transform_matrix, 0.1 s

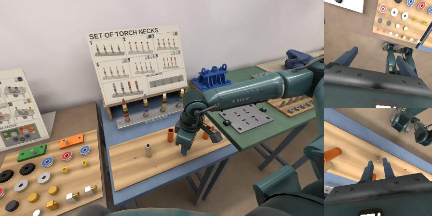R 346 -237 859, 0 0 -100, -62 78 0, 28. L 314 364 1067, 0 0 -100, 0 -100 0, 110. Base. Head -24 41. Camera 106 -34 1314, 69 -31 -65, -41 -91 0
right matrix: -0.783 -0.621 0.002 0.346 -0.621 0.783 0.001 -0.237 -0.002 -0.001 -1.000 0.859; gripper: 0.028
left matrix: 1.000 0.000 0.000 0.314 0.000 -1.000 0.000 0.364 0.000 0.000 -1.000 1.067; gripper: 0.110
base: 0.000 0.000 0.000
head: -0.419 0.714

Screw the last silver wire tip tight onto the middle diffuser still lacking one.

right matrix: -0.784 -0.621 0.002 0.346 -0.621 0.784 0.001 -0.237 -0.002 -0.001 -1.000 0.854
left matrix: 1.000 0.000 -0.001 0.314 0.000 -1.000 0.000 0.364 -0.001 0.000 -1.000 1.067
